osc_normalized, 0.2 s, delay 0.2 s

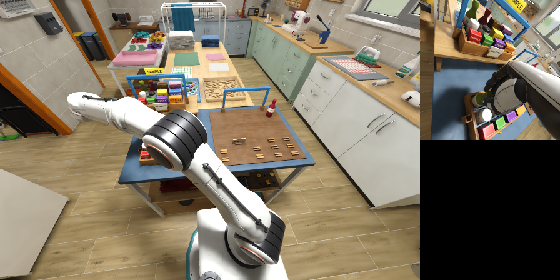R 572 443 142, 1 -2 -100, 75 -66 2, 13, tips 22 50 176, 33 84 178, 9 85 177, -15 61 79, -31 59 72. Base. Camera 18 150 686, 64 -7 -76, -11 -99 0

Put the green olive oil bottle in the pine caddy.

[-0.001, 0.001, -0.005, 0.000, 0.000, 0.000, 0.80, -0.006, -0.070, 0.019, 0.007, 0.045, 0.013, 0.000, 0.032, 0.013, 0.000, 0.000, 0.000, 0.000, 0.000, 0.000, 0.000, 0.000, 0.000]
